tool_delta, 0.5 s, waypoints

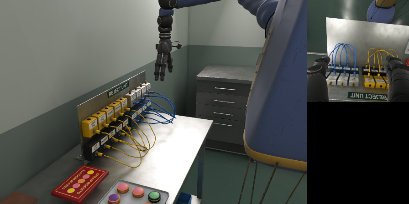R 57 324 1325, 0 100 0, -36 0 -93, 152, tips 0 -92 177, 15 91 178, -15 91 178. Base. Camera 689, -1 35 94, 100 2 0

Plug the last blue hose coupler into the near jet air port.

done
